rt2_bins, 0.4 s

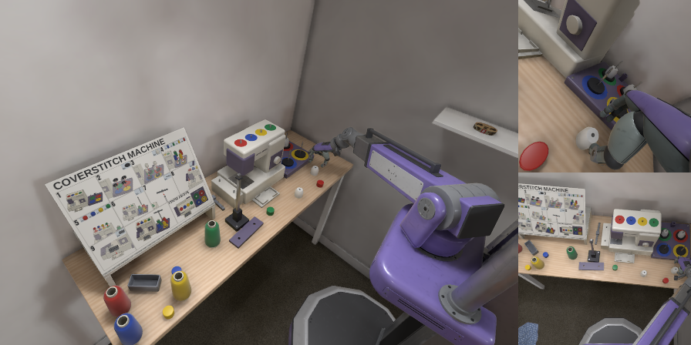R 562 -352 74, 1 0 -100, 100 4 1, 49, tips 15 15 122, 24 80 123, 6 80 123, -8 31 78, -18 32 70. Base. Camera 203 705 921, 41 -63 -66, -79 -61 8

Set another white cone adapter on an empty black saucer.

0 126 128 125 128 128 128 118 128 128 128 128 128 128 128 128 128 128 128 128 128 128 128 128 128 128
